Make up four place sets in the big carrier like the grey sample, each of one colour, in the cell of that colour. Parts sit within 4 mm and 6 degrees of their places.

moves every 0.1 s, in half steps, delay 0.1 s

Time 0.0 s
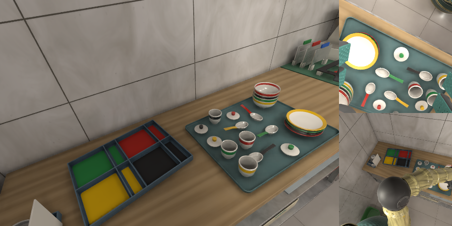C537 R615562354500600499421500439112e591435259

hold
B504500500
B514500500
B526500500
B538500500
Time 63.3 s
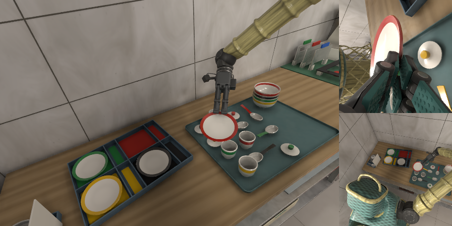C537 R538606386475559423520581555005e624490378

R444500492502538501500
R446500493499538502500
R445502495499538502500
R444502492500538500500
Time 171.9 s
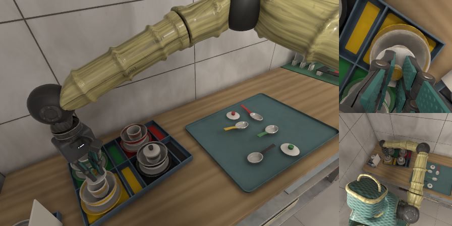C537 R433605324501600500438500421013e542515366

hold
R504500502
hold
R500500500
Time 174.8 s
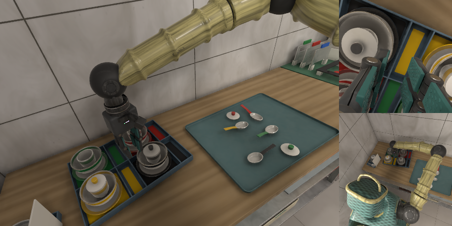C537 R462602345499600500424500435028e570510378

R588502564501524498500
R589502562500524500500
R589504562498526499500
R589504562499526497500
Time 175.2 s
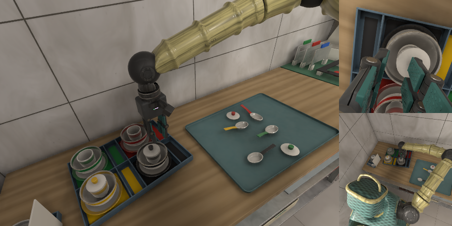C537 R482602359499600500413499450034e592509384

R588506563501526498500
R587506561501528498500e595512508
R587508561501528498500
R587510561501526498500
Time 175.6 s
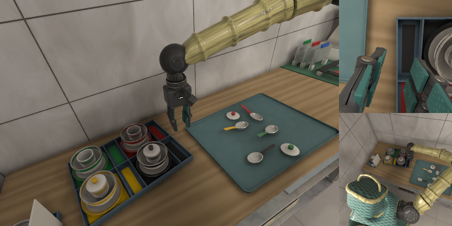C537 R502603373500600500405500470036e614511386

R587512561501526498500
R587512561501526498500
R587514561500526500500
R587516561500524500500
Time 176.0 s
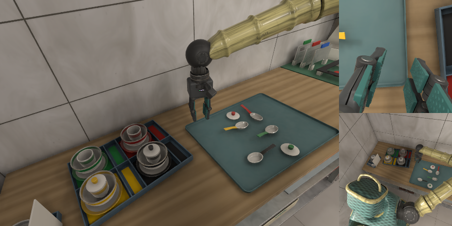C537 R521606387500600500401500489036e634514385

R587518561501522498500e581528486
R585520560501520498500
R585524560501520498500
R585526560501520498500
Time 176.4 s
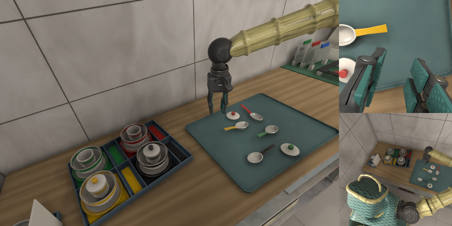C537 R541611400500600500400500506036e653520381

R582532557501518498500
R576536551500516500500
R560534542500512500500
R540528529501508498500
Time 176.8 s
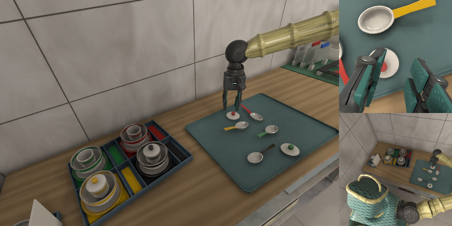C537 R559618412499600499402500520036e667525377

R518516513
R505504502
hold
R498498499
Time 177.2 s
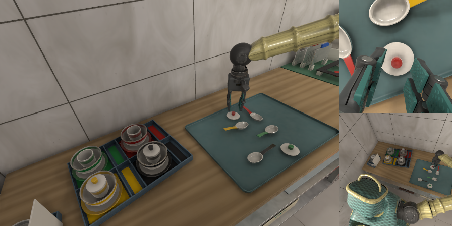C537 R563621415500600499402500522036e670527376

hold
hold
R497500497
hold
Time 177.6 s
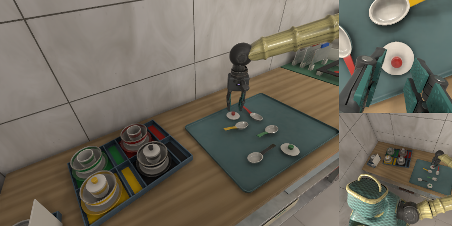C537 R562621415500600499402500522036e670527376

hold
hold
R497512501
R497526501502500501500
R498532499
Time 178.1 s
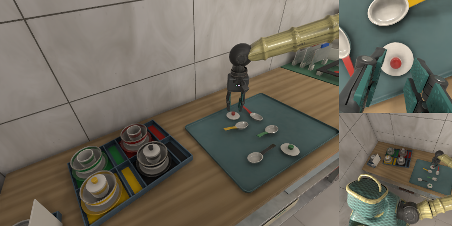C537 R562623415500600500402500522036e669528376

R500530500
R500522500
R499516497
hold
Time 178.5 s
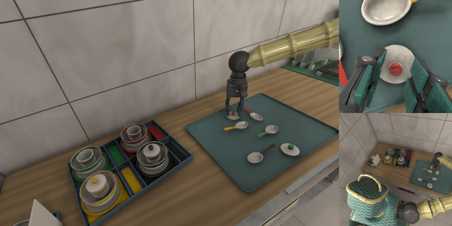C537 R562629416500600500402500522036e668529377

hold
R500498500500500500464
hold
hold
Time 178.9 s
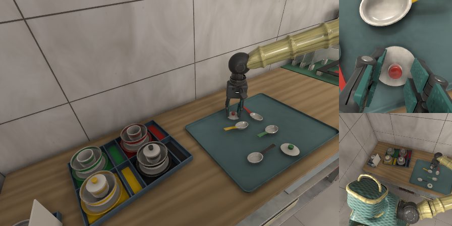C537 R562630415500600500402500522036e667529377

R499500497
hold
hold
R498496499
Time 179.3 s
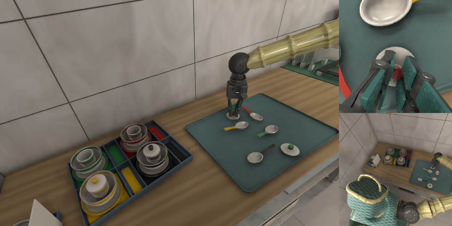C537 R562630415500600500402500522013e667529377

R498484499e508502497
R500470500
R501460498
R499458497
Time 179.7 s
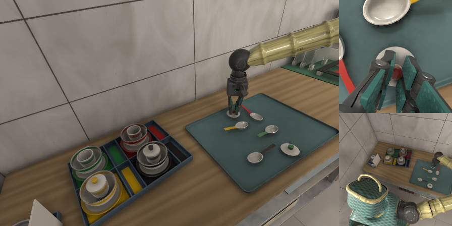C537 R562626415500600500402500522013e669529377

R498474499500500500500
hold
hold
hold
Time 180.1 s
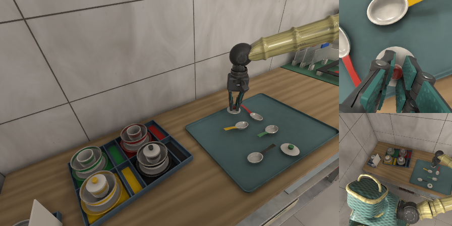C537 R562622415500600500402500522013e670528376

R499498497
hold
hold
R501498498
hold
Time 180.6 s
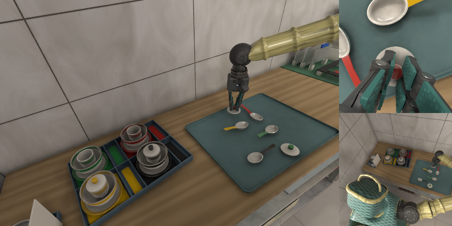C537 R562622415500600500402500522013e670528376

hold
hold
R479482493
R454466486500498500500
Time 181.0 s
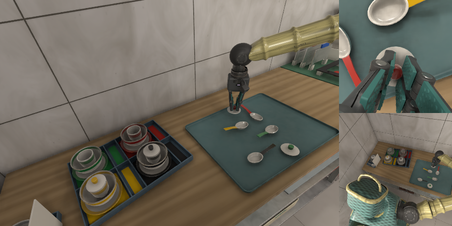C537 R562621415500600500402500522013e670528376

R429460477500494500500
R412462471500492500500
R401464471500492500500
R399470470500492500500e412476524
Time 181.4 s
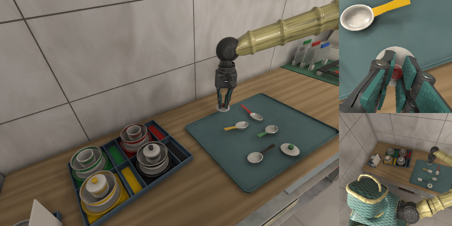C537 R545613410500600500402500518013e659522380

R400474468500492500500e411482522
R398474468499492502500
R398476469499490502500
R398480469502488501500
